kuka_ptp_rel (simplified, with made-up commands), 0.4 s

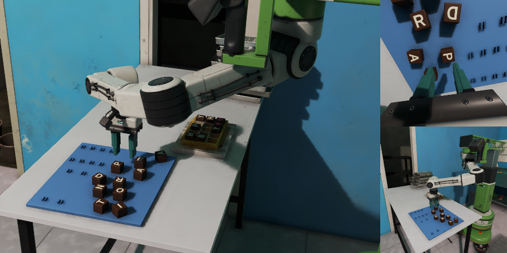R joints -55 83 103 101 -81 -78 45, 764 25 70, 0 -1 -100, 100 -5 0, 40. Torso joints 387. Base. Camera 288 1256 811, 20 -87 -45, -97 -24 4

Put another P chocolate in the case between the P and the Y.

PTP_REL {A1 -0.46, A2 -0.05, A3 0.97, A4 -3.09, A5 -0.29, A6 1.16, A7 3.83}
SET_torso({t1 1.1})
